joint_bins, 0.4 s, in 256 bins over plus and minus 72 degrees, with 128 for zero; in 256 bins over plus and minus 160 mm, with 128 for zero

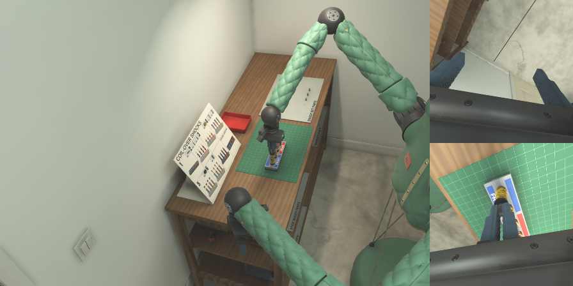R joints -40 138 29 119 114 -56 167, 674 -288 125, 0 -1 -100, 89 -45 0, 6. L joints 91 46 -77 96 92 -103 50, 821 259 230, 0 0 -100, 0 100 0, 110. Torso joints 582. Base. Camera 755 1018 1395, 10 -73 -67, -99 -3 -12

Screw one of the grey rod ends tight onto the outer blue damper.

128 128 128 128 129 128 128 51 128 128 128 128 128 128 128 255 128 128 128 128
